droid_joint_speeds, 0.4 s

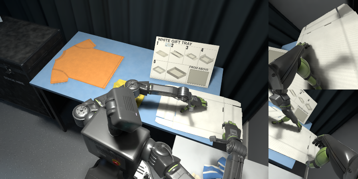R joints 66 121 -64 120 112 -33 -10, 359 -474 900, 32 5 -95, 94 12 32, 70, tips 15 5 124, 21 89 125, 4 89 125, -12 90 122, -27 92 108. L joints 90 -22 -89 49 -107 55 -154, 496 -283 797, 2 -1 -100, -64 77 -2, 96, tips 15 37 105, 21 -130 107, 4 -131 108, -13 -131 105, -31 -125 83. Torso joints 232. Base. Camera -324 -269 1892, 56 29 -78, 48 -88 1

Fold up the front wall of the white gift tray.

[0.39, 0.01, -0.58, -0.05, 0.30, 0.24, -0.67, 0.27, 0.000, 0.000, 0.000, 0.000, 0.000, 0.000, 0.000, 0.000, 0.000, 0.000, 0.000, 0.000, 0.000, 0.000, 0.000, 0.00, 0.00, 0.00, 0.00, 0.00, 0.00, 0.00, 0.00, 0.000, 0.000, 0.000, 0.000, 0.000, 0.000, 0.000, 0.000, 0.000, 0.000, 0.000, 0.000, 0.000, 0.000, 0.000, 0.000, 0.000, 0.000, 0.000]
